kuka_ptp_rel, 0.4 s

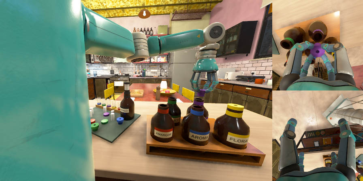R joints 81 87 -49 133 116 -99 -22, 307 -298 304, 0 0 -100, 0 100 0, 126, tips 0 -73 123, 72 0 123, 0 72 123, -72 0 123. L joints 81 47 -60 69 -94 100 30, 571 266 219, 0 0 -100, 99 -13 0, 29, tips 0 21 121, 21 0 122, 0 -21 121, -21 0 122. Torso joints 447. Base. Head 59 12. Camera 125 80 294, 51 84 -20, 86 -52 0

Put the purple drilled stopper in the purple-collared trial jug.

R: PTP_REL {A1 -0.03, A2 0.02, A3 0.00, A4 -0.02, A5 -0.02, A6 0.01, A7 -0.05}
L: PTP_REL {A1 0.00, A2 -0.57, A3 -0.24, A4 -0.75, A5 -0.23, A6 -0.33, A7 -0.23}
L: GRIP(14.1)
